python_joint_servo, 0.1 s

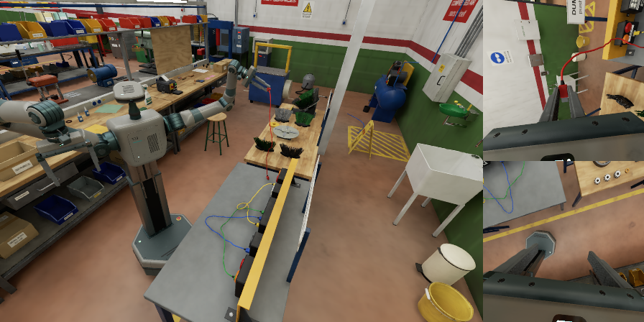R joints -11 134 35 99 -44 97 -149, 455 -380 631, 0 0 -100, 0 -100 0, 128. L joints 129 88 -62 101 58 -104 -65, 419 762 753, 72 54 -44, -36 -25 -90, 21. Torso joints 886. Base. Camera 1352 -376 1210, -57 57 -59, 68 73 5
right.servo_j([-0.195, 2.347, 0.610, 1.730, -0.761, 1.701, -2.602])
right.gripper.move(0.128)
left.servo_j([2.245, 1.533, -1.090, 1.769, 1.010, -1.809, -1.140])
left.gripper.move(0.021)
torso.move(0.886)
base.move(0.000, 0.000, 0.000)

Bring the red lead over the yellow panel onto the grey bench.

left.servo_j([2.225, 1.554, -1.087, 1.866, 1.060, -1.844, -1.058])
left.gripper.move(0.000)
